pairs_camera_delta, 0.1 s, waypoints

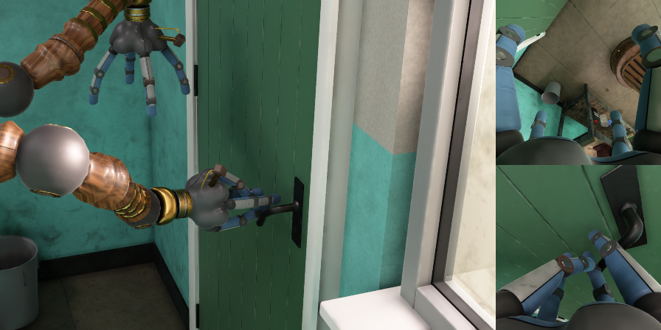R 27 64 1776, 85 -7 52, -1 99 16, 0, tips 0 24 161, 32 5 190, -3 27 188, -32 4 189. L -253 -170 1941, -2 90 43, 35 41 -84, 195, tips 0 110 179, 110 0 179, 0 -110 179, -110 0 179. Camera 1833, 2 -90 -43

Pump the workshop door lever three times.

R: position x=+9 y=-49 z=-15 rotation rx=-0.3 ry=+0.5 rz=-0.2 thumb thumb_x=+0 thumb_y=+0 thumb_z=-2 index index_x=+0 index_y=+0 index_z=+0 middle middle_x=+1 middle_y=+14 middle_z=+2 ring ring_x=+0 ring_y=+0 ring_z=+1 | L: position x=+7 y=+4 z=-2 rotation rx=+0.0 ry=+0.1 rz=+0.1
